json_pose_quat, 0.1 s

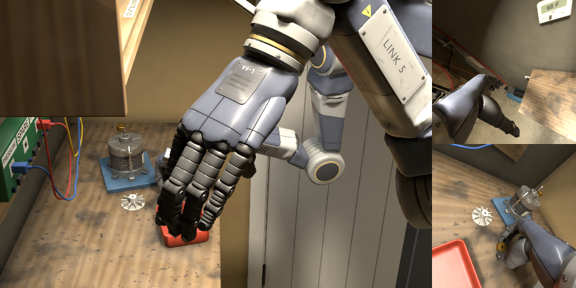R 383 -409 877, 0 0 -100, 37 -93 0, 19, tips 15 28 124, 24 61 126, 6 63 125, -10 40 66, -21 39 59. L 627 279 1352, 4 -9 -100, -93 -36 -1, 96, tips 15 12 123, 21 -106 124, 4 -106 125, -13 -107 122, -28 -104 102. Base. Camera 850 722 1678, -40 -78 -48, -89 46 0
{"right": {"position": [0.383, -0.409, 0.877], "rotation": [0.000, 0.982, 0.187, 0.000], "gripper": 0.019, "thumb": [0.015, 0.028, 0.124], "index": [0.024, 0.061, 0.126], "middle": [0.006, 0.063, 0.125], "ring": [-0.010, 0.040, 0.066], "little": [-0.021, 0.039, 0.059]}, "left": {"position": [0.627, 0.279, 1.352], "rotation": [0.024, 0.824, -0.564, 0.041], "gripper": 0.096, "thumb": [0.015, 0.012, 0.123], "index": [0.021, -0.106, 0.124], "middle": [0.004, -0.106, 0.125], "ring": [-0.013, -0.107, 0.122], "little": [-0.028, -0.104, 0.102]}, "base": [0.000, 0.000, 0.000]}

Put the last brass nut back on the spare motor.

{"right": {"position": [0.383, -0.410, 0.878], "gripper": 0.002, "thumb": [0.016, 0.041, 0.121], "index": [0.023, 0.059, 0.124], "middle": [0.006, 0.056, 0.123], "ring": [-0.010, 0.040, 0.063], "little": [-0.021, 0.040, 0.057]}}
